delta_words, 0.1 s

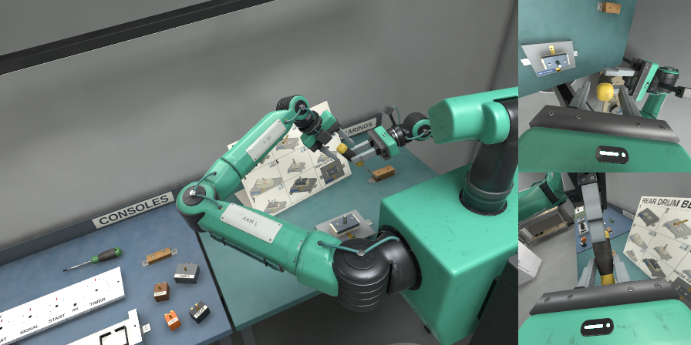R 187 794 942, -94 28 -18, -15 13 98, 33. L 153 761 941, 65 76 0, 74 -64 22, 55. Base. Camera 1074, -8 66 75, 99 12 0

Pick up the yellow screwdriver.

R right 0 close 33 L right 8 down 9 near 1 tipaway 0 B500500500
